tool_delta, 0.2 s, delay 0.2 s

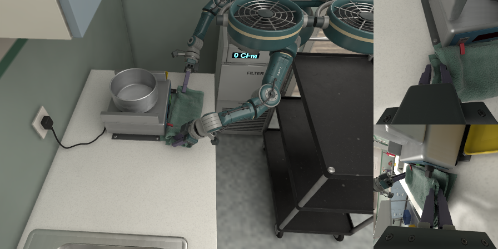R -15 854 867, -23 50 -84, -11 84 53, 6. L -45 862 595, -54 81 24, 22 -14 96, 20. Camera 1796, 0 79 62, 100 0 0

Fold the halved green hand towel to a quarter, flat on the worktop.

R500500500500500500501 L509493484503511507500
